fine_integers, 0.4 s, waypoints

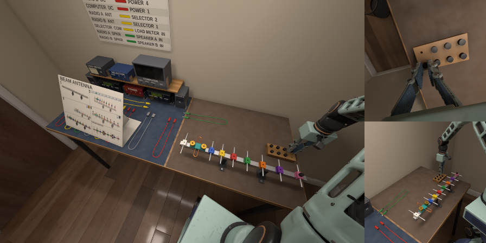R 559 -124 47, 0 0 -100, -26 97 0, 13. Head 33 52. Camera -17 176 675, 52 34 -78, 55 -84 0
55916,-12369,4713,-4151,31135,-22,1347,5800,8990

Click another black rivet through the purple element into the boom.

52711,-11325,16203,-4166,31130,-17,0,5772,8990
